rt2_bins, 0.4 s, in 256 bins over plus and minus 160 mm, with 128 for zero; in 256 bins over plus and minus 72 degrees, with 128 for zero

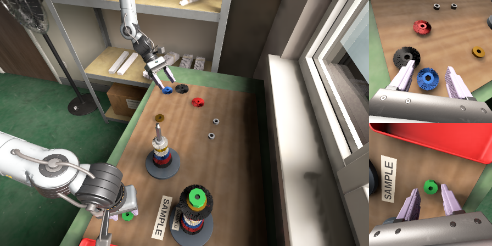R 321 -199 55, 0 0 -100, -80 -60 0, 45. L 178 367 58, 72 -27 -65, -35 -94 0, 65. Base. Camera 516 -263 615, -23 60 -77, 92 38 2

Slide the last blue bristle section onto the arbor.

0 128 128 128 128 128 128 133 129 128 109 128 128 128 78 128 128 128
